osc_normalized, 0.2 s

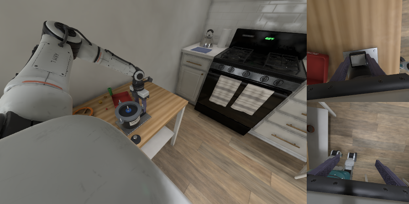R 313 -203 355, 0 0 -100, 0 -100 0, 128. L 426 476 53, 0 1 -100, 2 -100 -1, 58. Base. Head 45 42. Camera 129 59 562, 53 52 -67, 71 -71 0

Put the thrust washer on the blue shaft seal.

[0.000, 0.000, 0.000, 0.000, 0.000, 0.000, -1.00, 0.001, 0.003, 0.167, 0.000, 0.000, 0.000, 0.09, 0.000, 0.000, 0.000, 0.000, 0.000]
